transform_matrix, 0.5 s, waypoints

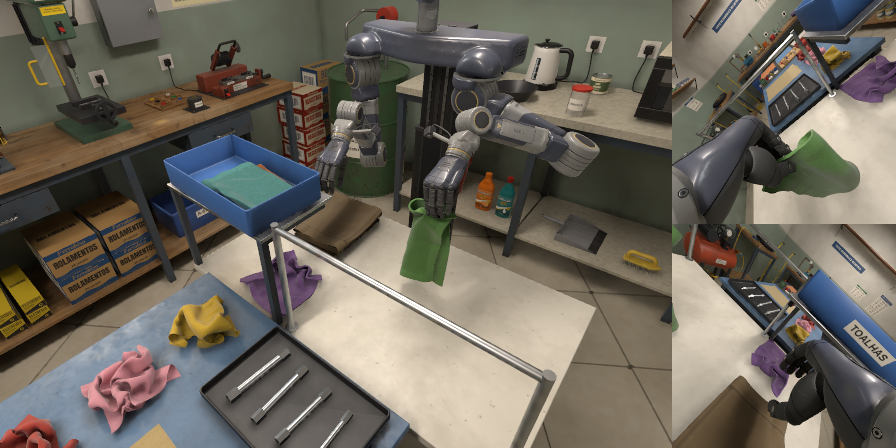R 406 -33 224, 20 7 -98, 92 32 21, 49, tips 15 15 124, 21 79 126, 4 79 126, -13 80 121, -27 82 109. L 387 302 275, 16 6 -99, -99 -3 -16, 1, tips 17 -36 125, 21 -52 126, 2 -51 127, -13 -47 122, -28 -49 110. Base. Camera 1129 740 845, -55 -59 -58, -71 70 -5
right matrix: -0.324 0.925 0.199 0.406 0.946 0.316 0.069 -0.033 0.001 0.211 -0.978 0.224; gripper: 0.049; thumb: 0.015 0.015 0.124; index: 0.021 0.079 0.126; middle: 0.004 0.079 0.126; ring: -0.013 0.080 0.121; little: -0.027 0.082 0.109
left matrix: 0.038 -0.987 0.155 0.387 -0.998 -0.028 0.064 0.302 -0.059 -0.157 -0.986 0.275; gripper: 0.001; thumb: 0.017 -0.036 0.125; index: 0.021 -0.052 0.126; middle: 0.002 -0.051 0.127; ring: -0.013 -0.047 0.122; little: -0.028 -0.049 0.110
base: 0.000 0.000 0.000

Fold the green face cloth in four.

right matrix: -0.324 0.925 0.199 0.406 0.946 0.316 0.070 -0.033 0.002 0.211 -0.977 0.224; gripper: 0.050; thumb: 0.015 0.014 0.124
left matrix: 0.057 -0.995 0.087 0.425 -0.998 -0.057 -0.001 0.305 0.006 -0.087 -0.996 0.225; gripper: 0.000; thumb: 0.020 -0.078 0.102; index: 0.018 -0.026 0.113; middle: 0.005 -0.037 0.119; ring: -0.013 -0.047 0.121
